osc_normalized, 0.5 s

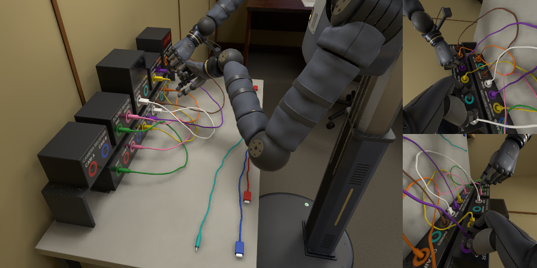R 590 -193 168, 73 8 -68, -5 100 6, 0, tips 19 37 124, 19 53 126, 7 45 63, -10 43 56, -22 41 51. L 498 -7 186, 71 28 -65, -38 93 0, 15, tips 15 -26 124, 15 -68 125, 6 -43 74, -10 -41 66, -22 -39 60. Base. Camera 266 829 673, 15 -78 -61, -98 -18 0

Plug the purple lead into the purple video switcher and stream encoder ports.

[-0.070, 0.014, 0.013, 0.006, 0.012, 0.007, 0.76, -0.007, -0.146, 0.026, -0.021, 0.180, 0.027, -0.006, -0.009, 0.068, 0.002, -0.009, 0.050, 0.003, -0.012, 0.043, -0.210, 0.358, 0.020, -0.001, -0.033, 0.295, 0.89, 0.004, -0.036, -0.003, 0.007, 0.030, -0.002, 0.001, 0.001, 0.001, 0.001, 0.002, 0.006, 0.001, -0.003, 0.003, 0.000, 0.000, 0.000]
